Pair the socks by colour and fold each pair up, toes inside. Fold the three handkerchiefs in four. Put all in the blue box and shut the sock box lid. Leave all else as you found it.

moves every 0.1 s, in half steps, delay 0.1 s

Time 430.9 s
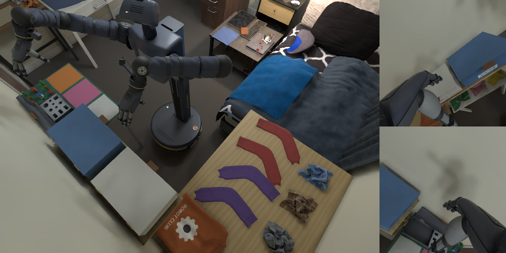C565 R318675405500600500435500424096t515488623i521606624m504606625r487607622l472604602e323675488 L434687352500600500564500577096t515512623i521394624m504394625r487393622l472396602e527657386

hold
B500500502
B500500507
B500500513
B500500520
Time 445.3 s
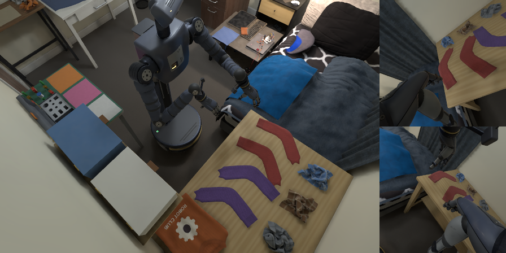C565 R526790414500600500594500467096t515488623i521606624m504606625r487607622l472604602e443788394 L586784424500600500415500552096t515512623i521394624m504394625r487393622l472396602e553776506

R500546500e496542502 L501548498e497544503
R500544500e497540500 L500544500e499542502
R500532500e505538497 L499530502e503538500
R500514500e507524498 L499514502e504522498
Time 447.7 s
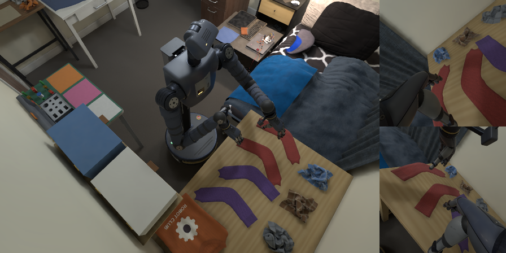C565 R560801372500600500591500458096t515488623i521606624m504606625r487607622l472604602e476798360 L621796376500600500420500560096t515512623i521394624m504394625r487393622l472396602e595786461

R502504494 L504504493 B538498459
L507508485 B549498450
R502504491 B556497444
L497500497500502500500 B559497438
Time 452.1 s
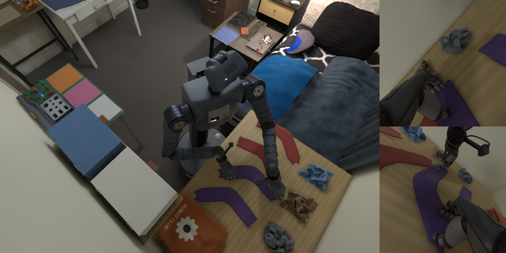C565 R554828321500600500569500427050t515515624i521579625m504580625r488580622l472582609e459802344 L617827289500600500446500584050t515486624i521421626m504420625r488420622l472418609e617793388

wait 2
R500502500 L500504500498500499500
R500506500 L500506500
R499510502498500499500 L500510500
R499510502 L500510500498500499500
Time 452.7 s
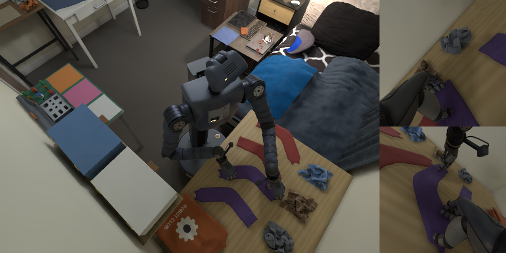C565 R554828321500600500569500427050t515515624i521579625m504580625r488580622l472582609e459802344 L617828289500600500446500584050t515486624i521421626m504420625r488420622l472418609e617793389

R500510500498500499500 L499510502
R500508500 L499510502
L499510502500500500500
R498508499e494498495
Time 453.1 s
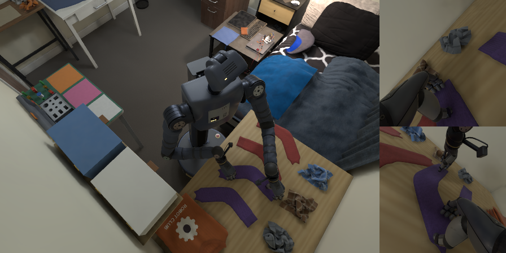C565 R554829321501600499569498427049t515515624i521579625m504580625r488580622l472582609e458801345 L617829289501600499446502584050t515486624i521421626m504420625r488420622l472418609e617794389

Rt500499500
Rt500498501m500499500
Rt500501500i500497500m500497500r500497500l500498500 Lt501498500i500503500m500503500r500502500l500503500
R500506500t501510500i500495500m500498500r500495500l500495500 L500508500t501490499i500506499r500506500l500506500
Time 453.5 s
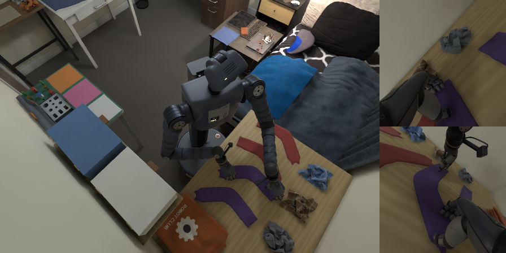C565 R554830321501600499569499427049t515515624i521579625m504580625r488580622l472582609e458801344 L617829289501600499445502584050t515485624i521421626m504420625r488420622l472418609e617794389

R500504500t501521496i500490499m500495499r500495500 L500506500t502478496i500512498m500506499r500506500l500506500
Rt503533491i500484497m500492498r500496500l500496500 Lt503466491i500518496m500510498r500506500l500505500
Rt503530490i500484496m500490498r500495500l500495500 Lt503471491i500517497m500511498r500506500l500506500
Rt502517495i499488498m500491499r500493500l500493500 Lt501484495m500509499r500507500l500507500
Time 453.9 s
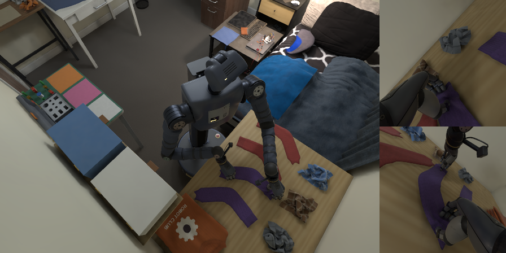C565 R554830321501600499569499427021t516535620i521569624m504574624r488574622l472576609e458801344 L617830289501600499446502584019t516465621i521433624m504428624r488427622l472425609e617794389

Rt499500502i500495500r500493500l500493500 Lt499501502i500504500r500508500l500508500
Rt499495503i500497500m500497501r500494500l500494500 Lt499504503i499503500m500503501r500507500l500507500
Rt499492503i500499500m500500501r500498500l500498500 Lt499508504i500500501m500500501r500502500l500502500
Rt499486504i500504501m500503501r500502500l500502500 Lt499514504i500494501m500497501r500497500l500497500
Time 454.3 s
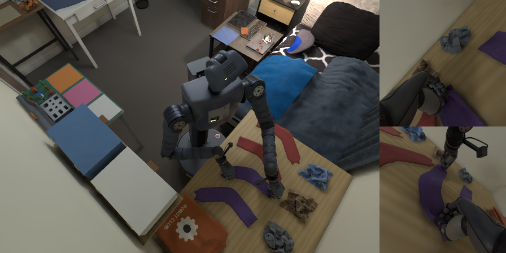C565 R554830321501600499569499427003t517545619i521562623m504565623r488566622l472568609e458801344 L617830289501600499446502584002t517455619i521441623m504436623r488436622l472434610e616794389

Rt499482505i500508502m500504502r500504500l500504500 Lt499517504i500490502m500494502r500494500l500494500
Ri500508502l500504500 Lt499516503i500490502r500495500l500495500
Rt499489502i500506501m500503501r500502500 Lt499513502i500492501m500495501r500497500
Rt499491501i500504501 Lt499510501i500494501m500496501
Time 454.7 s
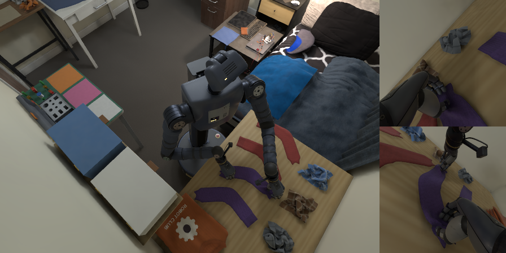C565 R554829322501600499569498427025t516528624i521569625m504568625r488569622l472571609e458801344 L617829289501600498446502584025t515472624i521433625m504433625r488431622l472429610e616794389

Rm500502500 Lt499508501m500496501
Rt500499501i500498500m500498500r500498500l500498500 Lt500502501i500501501m500501501r500502500l500502500
Rt501509499i500495499r500495500l500494500 Lt501491499i500504500m500502500r500505500l500505500
Rt502521494i500489497m500494498r500495500 Lt502478494i500510497m500505498
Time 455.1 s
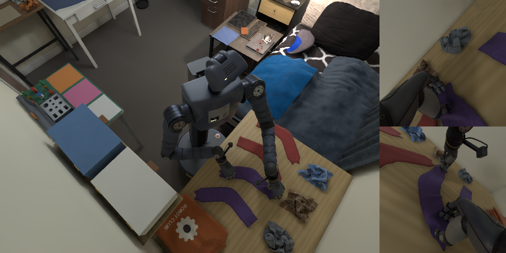C565 R554829321501600499569498427031t515524624i521570626m504570625r488569622l472571609e458801344 L617829289501600498446502584030t515475624i521431625m504431625r488431622l472429610e617794389

Rt503529490i500486496m500492497r500496500 Lt503471489i500515495m500508497r500504500l501504500
Rt501517495i500491498m500495499r500497500l501498500 Lt502483494i500510497r500503500l501503500
Rt500501500i500498500r500497500l501497500 Lt500500501i500501500m500502500r500503500l500503500
Rt499499501r500497500l500497500 Lm500501501r500503500l500503500
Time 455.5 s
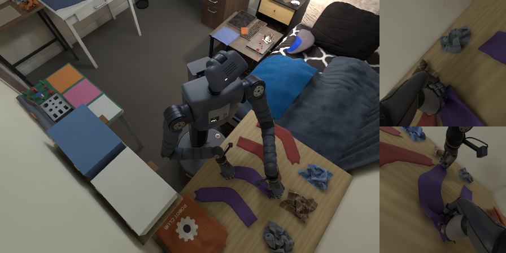C565 R554830321501600499569499427003t517544620i521561624m504563624r488563622l472565609e458801344 L617830289501600499446502584000t517454619i521440623m504438623r488437622l473435610e616794389

Rt499498501i500498500r500497500l500497500 Lt500502502r500503500
Rt499500501m500498500l500498500 Lt500499500i500503500m500502500l500502500
Rt501508497i500494498m500496499r500498500l500498500 Lt501492497i500506499m500503499r500502500
Rt501514494i499491497m500495498 Lt501488495i500508498m500504499l500502500
Rt502519491i499487496m500493498r500498500l500498500 Lt502482491i499511496m500506498r500502500
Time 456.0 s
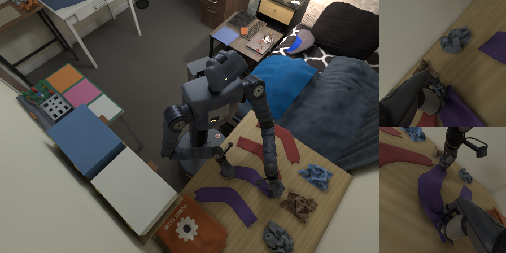C565 R554830321501600499569498427002t516543621i521560624m504561624r488559622l472561609e458801344 L617830289501600499446502584000t517456620i521441623m504440623r488441622l472439610e616794389

Rt502520490i499487495 Lt502481491i499513496m500506499l500502500
Rt503520490i500486495m500493498r500498500 Lt502481490m500506498r500502500
Rt503521489i500485494m501492497l500499500 Lt502480490i500514495m500507498r500502500l500502500
Rr500498500l500498500 Lt502479489i500515494r500502500l500502500
Rt502522489i499484494 Lm501507497r500502500l500502500
Lm501507497
Rm500492497 Ll500501500
hold
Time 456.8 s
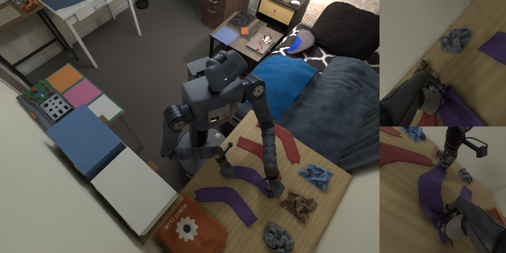C565 R554830322501600499569498427001t516544621i521560625m504559624r488556622l472557609e458801344 L617830289501600499445502584000t517455621i522442624m504443624r488445622l472443610e617794389

Rr500499499l500499500 Lt502478489
Rt502523489 Li498516494
Lm500507498r500501500
Ri499483494m500491497r500499500 Li499517494m500507498l500501500
Rt503523488 Lt503478488r500501500
Ri500482493r500498500l500499500 L502504501t503477488m501507497r500501500l500502500
R500494497t503524487i500481493m501491496 L500494500i499518493r500501500
R501482496 L497482500r500501500
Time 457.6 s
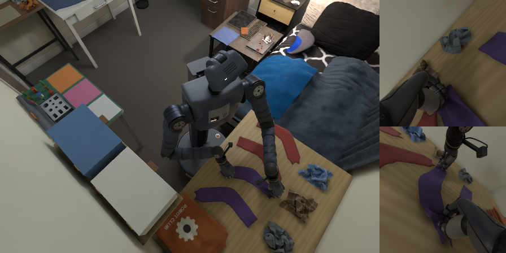C565 R554830322501600499569498427000t516544622i520560625m504559625r487555622l472557609e458801344 L617829289501600498446502584000t517455621i521442625m504446624r488446622l472445610e617794390

R504468493m500491496 L497468500r500501500e511492494
R504460493r500499500l500499500 L497460500t502476488m500506498
R502456491t503525487m500491496 L494456498
R499456489r500499500 L491456498t503476487r500501500l501501500
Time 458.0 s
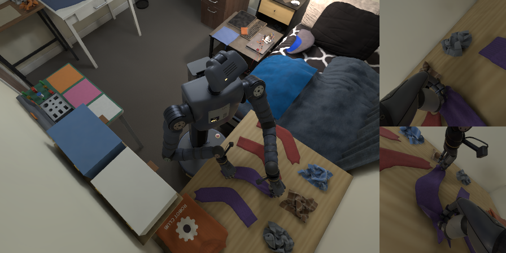C565 R554824320501600499569498427000t516544622i520560625m504558625r487554622l472556609e460801342 L616824289501600499446502584000t517454622i521441625m504446624r488448622l472446610e618793388

R496458486m501491496 L487458497t503476487i499520492m501507497r500502500
R493462484 L485462495l500502500
R490468484 L485466493
R486472483 L481472492t503475487
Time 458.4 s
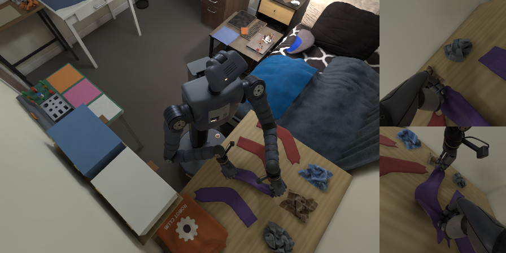C565 R553813317501600499569498427000t516544622i520560626m504558625r487553622l472555609e463800338 L614814288501600499445502584000t516454622i520441626m504447624r488449622l472447610e618791384

R481476479 L476478488
R477480475 L470480482
R472482471 L464482477
R468482467e470484477 L463482473
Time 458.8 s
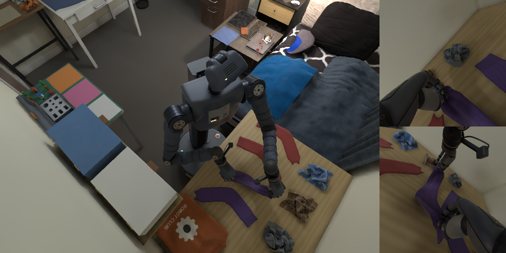C565 R549809312501600499569499427000t516544622i520560626m504558625r487553622l472555609e460799334 L608809285501600499446502584000t516454622i520441626m504446624r488450622l472448610e615790378

R466484466 L459484470e483488462
R463488463 L455486469e496478459
R462490465 L456490468e494478458
R461492466 L456492468e480484462
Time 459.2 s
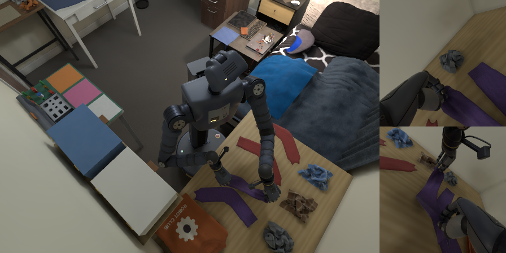C565 R541805304501600499569499427000t516544622i520560626m504558625r487553622l472555609e452795330 L599805278501600499445502584000t516454622i520441626m504446624r488450622l472448610e612786369

R462494467 L458494469e472490465
R464496469 L459494470e472490468
R468498473 L464498474
R474498478 L471498478
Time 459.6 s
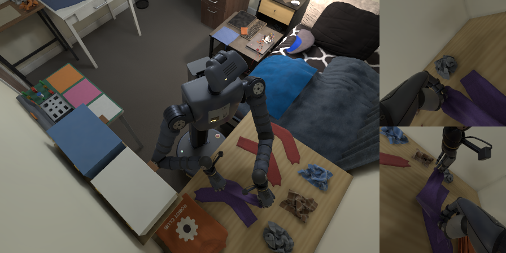C565 R534804298501600499569499427000t516544622i520560626m504558625r487553622l472555609e445791329 L590804272501600499445501584000t516454622i520441626m504446624r488450622l472448610e607785363

R482500487 L482500487
hold
hold
hold
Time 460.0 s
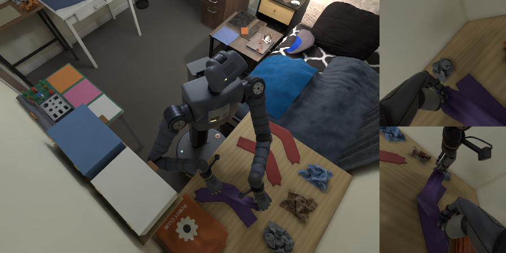C565 R530804294501600499569499427000t516544622i520560626m504558625r487553622l472555609e441789329 L586804269501600499446502584000t516454622i520441626m504446624r488450622l472448610e604784360

hold
hold
hold
hold
hold
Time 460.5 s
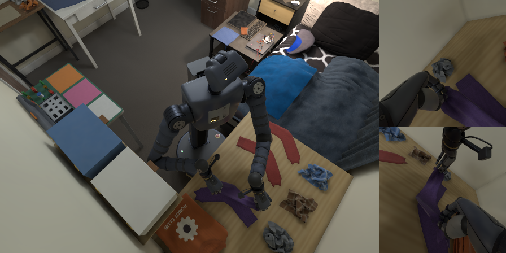C565 R530804295501600499569499427000t516544622i520560626m504558625r487553622l472555609e441789329 L586804269501600499446502584000t516454622i520441626m504446624r488450622l472448610e604784360

hold
Re508510512
Re524526531
R502500501e534536543
Re540538545
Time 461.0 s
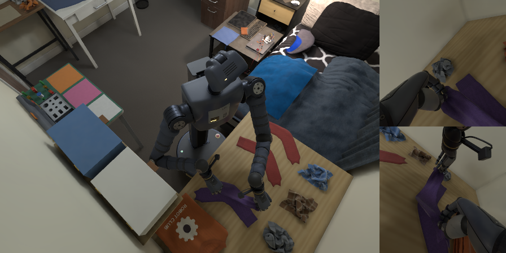C565 R530804295501600499569499427000t516544622i520560626m504558625r487553622l472555609e443792332 L586804269501600499446502584000t516454622i520441626m504446624r488450622l472448610e604783360

Re536530541
hold
R498500499
hold
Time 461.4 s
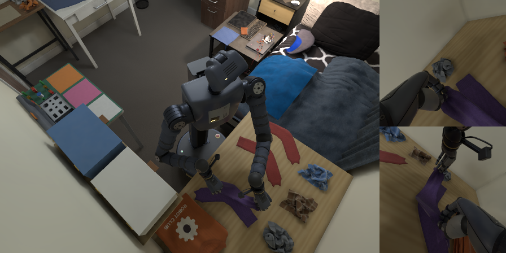C565 R530804295501600499569499427000t516544622i520560626m504558625r487553622l472555609e450797340 L586804269501600499446502584000t516454622i520441626m504446624r488450622l472448610e604783360

hold
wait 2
R495504496 L495506496
R488512492 L489512491
R484518488 L482516487
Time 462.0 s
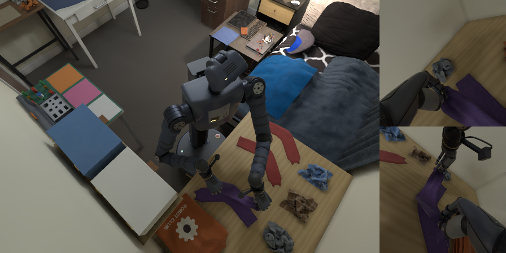C565 R530804294501600499569499427000t516544622i520560626m504558625r487553622l472555609e449797340 L586805269501600499446502584000t516454622i520441626m504446624r488450622l472448610e604783360

R480520486 L480520486
R479524485 L479524485
R477528483 L479526485
R479530482 L479530485
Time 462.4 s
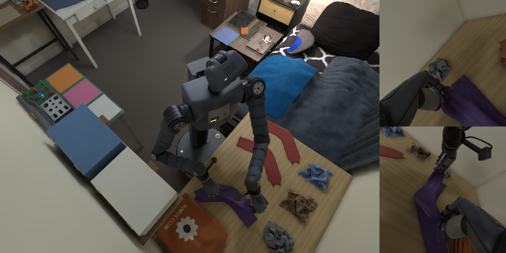C565 R525810291501600499569499427000t516544622i520560626m504558625r487553622l472555609e443796343 L581810265501600499446501584000t516454622i520441626m504446624r488450622l472448610e599783358

R480532483 L480532483
R480534483 L480534483e492492488
R483534483 L483534483e503486484
R487534484 L487534484e506484484
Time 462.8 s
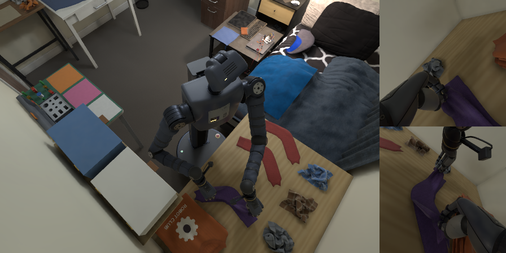C565 R521816287501600499569499427000t516544622i520560626m504558625r487553622l472555609e439794345 L577816262501600499446501584000t516454622i520441626m504446624r488450622l472448610e597783356

R489532485 L489532485e503484484
R489530488 L489530488e503484484
R491528489 L491528489e502486486
R492524491 L494524492e502488489
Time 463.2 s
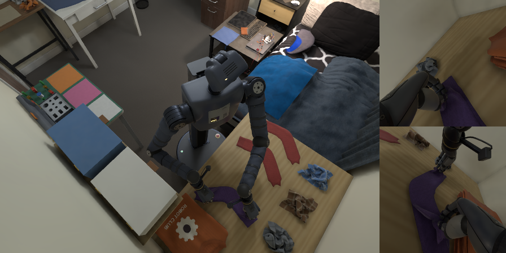C565 R518824284501600499569499427000t516544622i520560626m504558625r487553622l472555609e437794347 L574824258501600499445502584000t516454622i520441626m504446624r488450622l472448610e597778352

R495520493 L495518493e499490492
R497512497 L498510496e498496496
hold
hold
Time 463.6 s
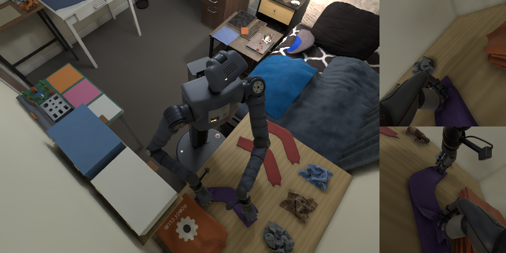C565 R517828283501600499569499427000t516544622i520560626m504558625r487553622l472555609e437794347 L574828257501600499446502584000t516454622i520441626m504446624r488450622l472448610e597777351

hold
hold
R499502502 L501502498
R497502503t502517492i501485494m500494497r500502500l500502500 L503504497t502484492i501516494m500504498r500498500l500498500e505492494
R496502505t500498499i501497498m500502499r500508500l500508500 L502502494t500503499i501503498m500494500r500493500l500493500e509486489
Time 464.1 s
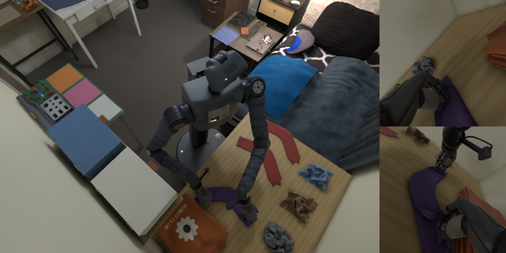C565 R517828283501600499569499427000t516544622i520560626m504558625r487553622l472555609e436794348 L574828257501600499446502584000t516454622i520441626m504446624r488449622l472448610e598776350

R496502505t499489502i501501499m500503500r500508500l499508500 L505502494t498511502i501500500m500495501r500493500l500494500e508486491
R496500505t498481502i500509500m500510500r500512500l499511500 L504500495t498521503i499490500m500486501r500484500l500488500e507488492
R495500506t498485503i500506501m500505501r500505500l501505500 L504500495t498516503i500495501m500495501r500493500l500494500e507488492
R495500506t499488501i500509500m500508500r500508500l501509500 L502500494t499514501i500490500m500490500r500489500l499488500e505488491
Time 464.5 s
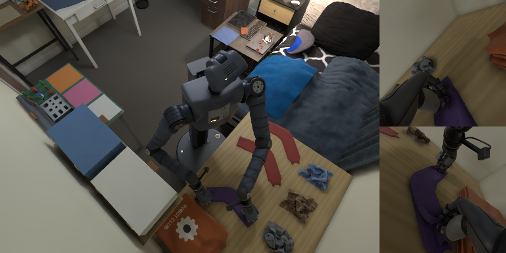C565 R516828284501600499569499427020t515530624i521565625m504565625r487565622l471566609e435793349 L575828256501600499446502584017t515469624i521436626m504436625r488437622l472437610e599774349

R496500505t500496500i500504500m500503500r500504500l501505500 L502500494t500502500i500498500m500498500r500498500l501495500e504490493
R496500505t501495500i500506500m500506500r500507500l500508500 L502498494t500506500i500492500m500492500r500492500l501490500e502492494
R496500505t501498500m500503500r500504500l500504500 L504500495t500501500i500498500m500498500r500498500l501497500
R496500505t500495500i500506500m500506500r500506500l500506500 L504500495t500507500i500493500m500493500r500492500l500493499
